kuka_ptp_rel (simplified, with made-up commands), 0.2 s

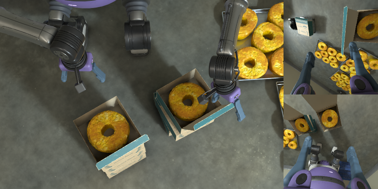R joints 90 -1 -88 69 -91 92 -110, 510 56 766, 0 0 -100, 0 -100 0, 100. L joints 30 54 -34 83 44 -76 -31, 537 511 582, 26 21 -94, -67 -66 -33, 100. Torso joints 27. Camera 965 295 1834, -35 -5 -94, -3 100 -5

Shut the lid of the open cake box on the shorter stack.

L: PTP_REL {A1 2.77, A2 -4.86, A3 -2.96, A4 -10.12, A5 -3.11, A6 7.71, A7 -8.99}
